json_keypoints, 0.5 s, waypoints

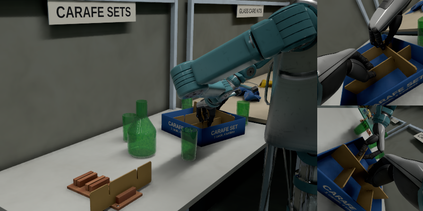R 467 -181 85, 34 7 -94, 27 95 17, 0, tips 14 41 124, 20 52 126, 3 53 125. L 441 -87 60, 2 -28 -96, -95 28 -11, 0, tips 16 -40 123, 21 -52 125, 4 -51 125. Base. Camera -238 1151 506, 58 -77 -26, -80 -60 1
{"right": {"points": [426.2, -189.6, 198.1, 463.8, -190.7, 83.7, 469.2, -171.8, 87.0], "thumb": [14.0, 40.5, 123.7], "index": [20.0, 52.0, 125.8], "middle": [3.1, 53.0, 125.1]}, "left": {"points": [438.5, -53.7, 175.6, 431.9, -84.5, 59.4, 450.9, -90.1, 61.5], "thumb": [15.6, -39.9, 123.3], "index": [21.4, -51.7, 125.5], "middle": [3.8, -51.3, 124.6]}, "base": [0.0, 0.0, 0.000]}

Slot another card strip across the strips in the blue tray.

{"right": {"points": [433.9, -188.6, 207.4, 466.0, -190.5, 91.3, 471.8, -171.7, 94.4], "thumb": [18.0, 67.3, 110.7], "index": [18.7, 31.7, 115.5], "middle": [4.6, 42.1, 119.4]}, "left": {"points": [438.6, -52.1, 171.0, 431.9, -82.1, 54.5, 451.0, -87.7, 56.6], "thumb": [17.0, -66.1, 110.5], "index": [19.5, -33.2, 116.5], "middle": [4.9, -43.0, 120.1]}, "base": [-0.1, 0.2, 0.000]}
